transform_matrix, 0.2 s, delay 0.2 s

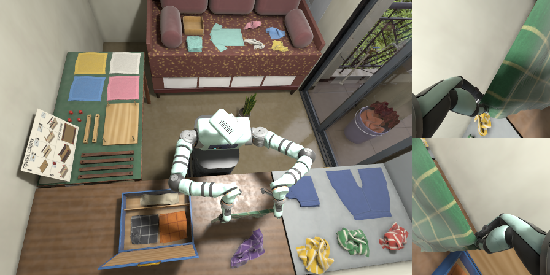R 568 -79 348, -3 -26 -96, 100 7 -5, 0, tips 12 39 103, 22 39 105, 2 39 106. L 568 221 339, -3 26 -96, -100 7 5, 0, tips 9 -34 105, 18 -41 105, 4 -43 106. Base. Camera 718 -289 1580, -44 13 -89, 10 99 9
right matrix: -0.080 0.996 -0.035 0.568 0.963 0.068 -0.260 -0.079 -0.257 -0.054 -0.965 0.348; gripper: 0.000; thumb: 0.012 0.039 0.103; index: 0.022 0.039 0.105; middle: 0.002 0.039 0.106
left matrix: -0.081 -0.996 -0.034 0.568 -0.962 0.069 0.264 0.221 -0.260 0.054 -0.964 0.339; gripper: 0.000; thumb: 0.009 -0.034 0.105; index: 0.018 -0.041 0.105; middle: 0.004 -0.043 0.106
base: 0.000 0.000 0.000

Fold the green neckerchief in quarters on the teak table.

right matrix: -0.104 0.986 -0.128 0.550 0.963 0.067 -0.262 -0.079 -0.250 -0.151 -0.956 0.313; thumb: 0.014 0.052 0.097; index: 0.016 0.030 0.100; middle: 0.004 0.033 0.102
left matrix: -0.106 -0.986 -0.127 0.550 -0.964 0.071 0.256 0.220 -0.244 0.150 -0.958 0.303; thumb: 0.014 -0.054 0.097; index: 0.016 -0.029 0.099; middle: 0.004 -0.036 0.102
